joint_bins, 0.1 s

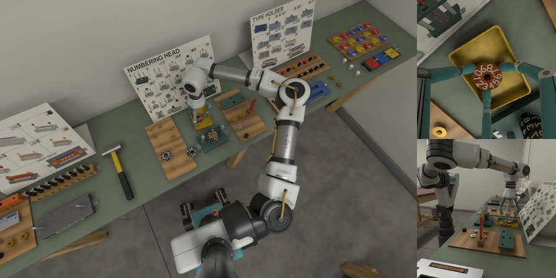R joints 117 37 -112 89 -74 81 17, 586 -133 19, 0 0 -100, -86 -50 0, 45, tips 0 -27 199, 25 15 200, -26 16 199. Torso joints 252. Camera 143 -27 869, 33 -12 -93, -35 -94 0

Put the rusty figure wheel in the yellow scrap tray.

128 128 128 128 128 128 128 44 128 128 128 128 128 128 128 128 128 128
